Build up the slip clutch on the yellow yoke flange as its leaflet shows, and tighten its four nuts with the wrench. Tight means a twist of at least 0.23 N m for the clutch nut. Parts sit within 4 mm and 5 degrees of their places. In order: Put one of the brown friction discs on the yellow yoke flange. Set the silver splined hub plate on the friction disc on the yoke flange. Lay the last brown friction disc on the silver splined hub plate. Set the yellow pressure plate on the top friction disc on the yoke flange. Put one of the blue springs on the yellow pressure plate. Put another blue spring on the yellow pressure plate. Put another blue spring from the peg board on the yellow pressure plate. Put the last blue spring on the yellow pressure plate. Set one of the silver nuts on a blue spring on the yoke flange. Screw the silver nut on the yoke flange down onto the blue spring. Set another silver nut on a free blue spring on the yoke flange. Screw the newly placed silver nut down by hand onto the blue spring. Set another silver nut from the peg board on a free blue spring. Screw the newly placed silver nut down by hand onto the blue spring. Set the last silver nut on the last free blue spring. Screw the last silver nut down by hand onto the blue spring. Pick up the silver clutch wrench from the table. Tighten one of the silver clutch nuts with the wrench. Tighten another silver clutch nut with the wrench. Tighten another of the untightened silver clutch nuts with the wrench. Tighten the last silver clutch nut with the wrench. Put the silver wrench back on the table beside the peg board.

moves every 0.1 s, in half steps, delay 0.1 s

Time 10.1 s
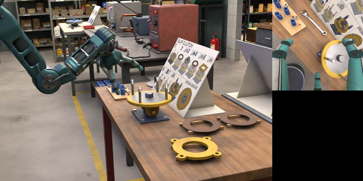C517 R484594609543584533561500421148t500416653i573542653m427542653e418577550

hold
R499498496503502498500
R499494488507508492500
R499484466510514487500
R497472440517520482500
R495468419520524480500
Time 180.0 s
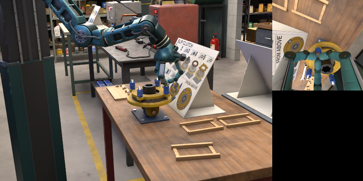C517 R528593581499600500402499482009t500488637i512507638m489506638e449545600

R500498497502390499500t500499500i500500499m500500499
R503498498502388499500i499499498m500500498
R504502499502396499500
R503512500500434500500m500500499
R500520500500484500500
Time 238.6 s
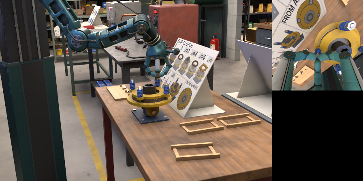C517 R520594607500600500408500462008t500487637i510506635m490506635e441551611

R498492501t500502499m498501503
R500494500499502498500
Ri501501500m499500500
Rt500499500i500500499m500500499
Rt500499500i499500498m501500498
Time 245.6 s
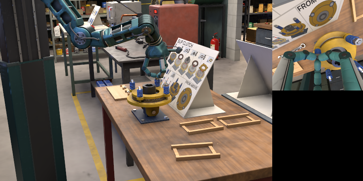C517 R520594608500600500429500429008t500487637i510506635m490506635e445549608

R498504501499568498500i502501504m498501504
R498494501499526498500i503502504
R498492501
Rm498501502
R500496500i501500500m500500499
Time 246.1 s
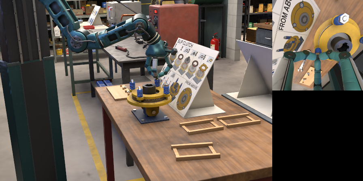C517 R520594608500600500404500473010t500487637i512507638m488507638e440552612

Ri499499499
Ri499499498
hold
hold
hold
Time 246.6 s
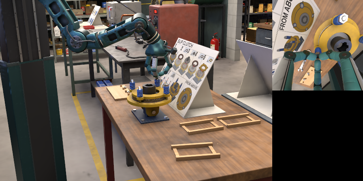C517 R520593608500600499404500473009t500488637i512507637m489507637e440552612

R499500498500454500500
R497500500501408502500
R502500499501390502500
R502500499500388500500
R502500499502388499500
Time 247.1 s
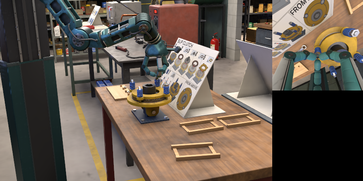C517 R520593608499600499432499427009t500488637i511507637m489507637e445549608

R501500502503396500500
R501510502501436502500
R500522500501486502500
R499520498500544500500t500499500
R499518498500590500500i500500501m500500501
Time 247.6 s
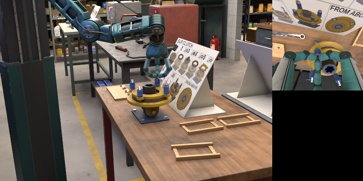C517 R520594608500600500494500400008t500488635i511506635m489506635e455541605

R499516498501610502500t500498502
R498516501501612502500t500498503m499501503
R498516501501614502500i502501503
R498514501500606500500
R500502503500566500500t500497504
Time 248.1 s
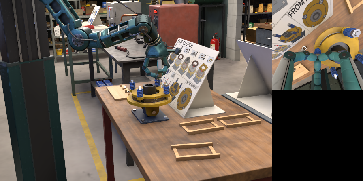C517 R520595607500600500416500446007t500488635i510506635m490506635e442551610

R500492503500518500500m498501504
R501492502500460500500i502501503
R502496499500414500500i501500500m499500500
R500498497500394500500t500500499i500500499m501500498
R500498497500390500500t500501498
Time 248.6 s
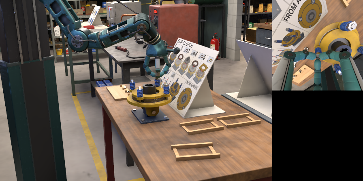C517 R520593608499600500418499442011t500486638i512507638m488507639e443550609

R502498499502390499500i499500499
R503500500502396499500t500501499
R503512500500436500500
R501522502500484500500
R499520498500542500500
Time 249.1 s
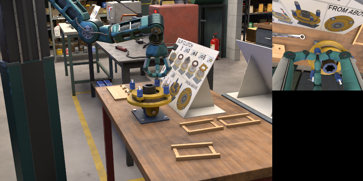C517 R520594608500600500494500400009t500487636i511506636m489506636e455541605

R497518500501590502500
R497518500501610502500t500499502
R500516500501614502500m499501503
R498516501501614502500t500498503i502501503
R498514501500606500500m498501503
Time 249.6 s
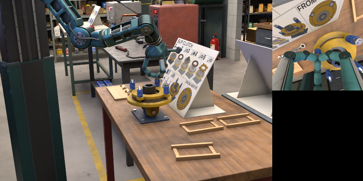C517 R520595608500600500429500429007t500488634i510506635m490506635e445549608

R498502501500566500500t500497504m498501504
R500492503500518500500i503502504
R501492502500460500500m498501503
R502496499499414498500i500500499m499501501
R500498497499394498500t500501499m500500498
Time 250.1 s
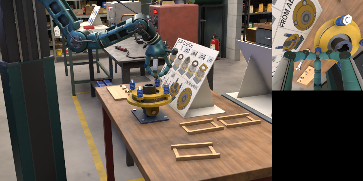C517 R520594608499600500409499459011t500486638i512507638m488507638e441552611

R502498499500390500500t500501498
R502498499500390500500
R503502500502396499500t500501499
R503512500503436500500
R502522499501486502500
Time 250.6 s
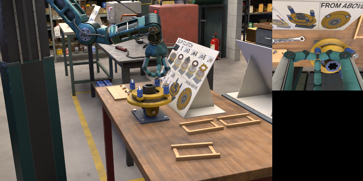C517 R520594608501600500486500401010t500487637i511507636m488507636e453543605

R499518498498544501500
R496518498498588501500
R497516500501608502500t500498502m500500502
R497516500501614502500t500498503i501501503
R497516500500614500500m499500503
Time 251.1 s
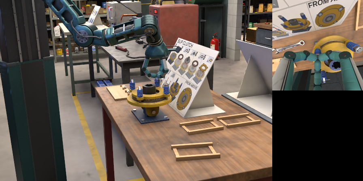C517 R520595608500600500445500416007t500489634i510506635m490506635e448547607

R498514501500606500500
R498502501500568500500t500497504m499501504
R498492501500520500500i502501504
R501492502500460500500t500497503
R502496499499414498500i500500499m499501500
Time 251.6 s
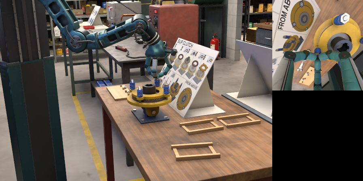C517 R520594608500600500404500471009t500487638i511506638m489506638e440552611

R502498499499394498500t500500499m500500498
R502498499500388500500t500502498
R502498499500388500500
R502502499502398499500
R502514499503436500500
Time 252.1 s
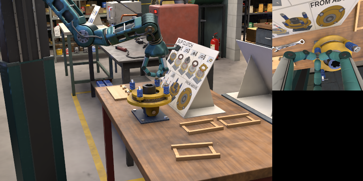C517 R520593608500600499468499405009t500487637i511506637m489506637e451545606

R502522499501486502500
R499520498498544501500
R497518500498588501500
R497518500500610503500t500498502
R498516501501614502500i502501502m499501502
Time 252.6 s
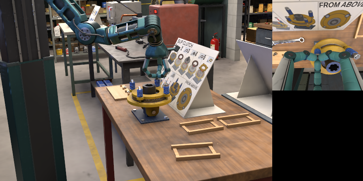C517 R520595608501600500464500407007t500489635i510506635m490506635e450545606

R498516501500614500500t500497503i502501503m499501503
R498514501500606500500
R498504501500566500500t500497504m498501504
R498494501500526500500t500497504i503502504
R501494502t500497503
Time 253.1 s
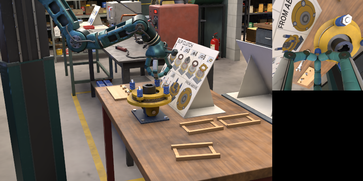C517 R520594608500600500405500470007t500488636i510506636m490506636e440552611

R503496500t500498502i501500500
Rm500500499
Rt500501499i499499498
R500498500t500502498
hold
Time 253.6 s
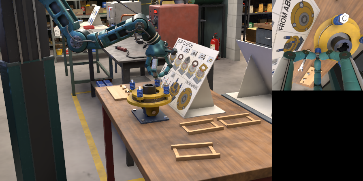C517 R520593608500600500404500473011t500485639i512507637m488507637e440552612

Rm500500499
hold
R500500500500492500500
R498500501500454500500
R500500500500414500500
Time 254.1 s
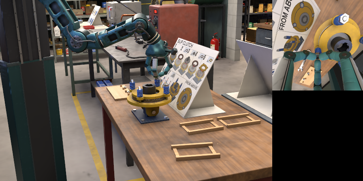C517 R520593608500600500404500471010t500487637i511507636m489507636e440552612

R502500499500394500500
R502500499500388500500
R502500499502388499500
R502500499503396500500
R500512500501436502500
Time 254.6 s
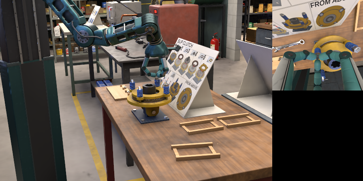C517 R520594608500600499467499405010t500487637i511507636m489507636e450545606

R500522500500486500500
R499518498500544500500
R499518498500590503500
R497516500500610503500i501500502m500500502
R497516500500614500500t500498503
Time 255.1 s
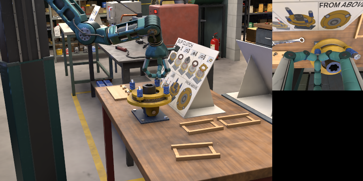C517 R520595608500600500464500407007t500488635i510506635m489506635e451545606

R497516500500614500500m499500503
R498514501500606500500i502501503
R498502501500568500500t500497503m499501503
R498492501500518500500t500497503i502501503m498501503
R501492502500460500500t500497503m498501503
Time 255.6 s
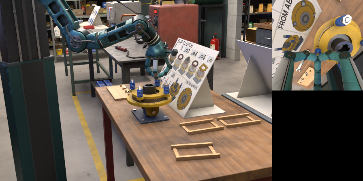C517 R520594608500600500404500471008t500488636i510506636m490506636e440552612

R502496499500414500500t500500501i501500500m499500500
R500498497500394500500t500501499i500500499m500500499
R502498499502388499500t500502498
R502498499502390499500i499500499
R503500500500398500500
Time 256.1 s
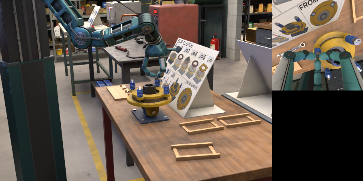C517 R520594608500600499448499414010t500486637i512507637m488507637e448547607

R503512500500436500500
R500522500501484502500
R497520500500542500500
R497518500500588500500m500500501
R497518500501610502500t500499502m500500502
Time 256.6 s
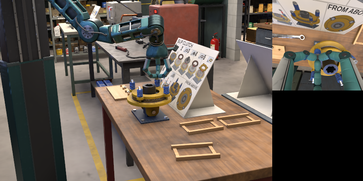C517 R521595608501600500482500402008t500488635i510506635m489506635e453543605

R497516500501614502500i501501502
R498516501501614502500t500498503m499501503
R498514501500606500500i502501503
R498502501500568500500
R498492501500520500500t500497504m498501504
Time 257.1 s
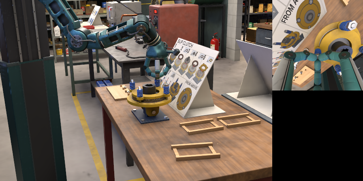C517 R520595607500600500408500462006t500489635i510506635m490506635e441552611

R501492502500460500500i502501503
R503496500499414498500t500499501i501500500m499500500
R502498499499394498500t500500499i500500499m500500498
R500498497500388500500t500501498
R500498497500388500500
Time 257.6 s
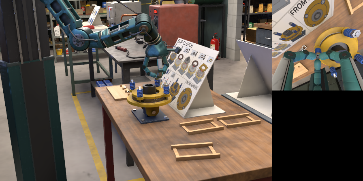C517 R520594608500600499432499427011t500486638i512507637m488507638e445549608

R503500500502398499500
R503512500503436500500
R502522499501484502500
R499518498498544501500
R497516500498590501500m500500502
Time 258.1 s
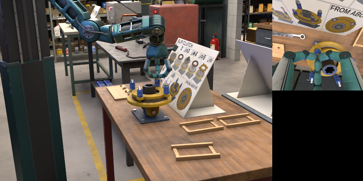C517 R521595608500600500494500400009t500487637i511506635m489506635e455541605

R497516500501610502500
R497516500501612502500t500501500
R498516501500614500500i501501503m499501503
R498514501500608500500m499501504
R498502501500568500500i502501504
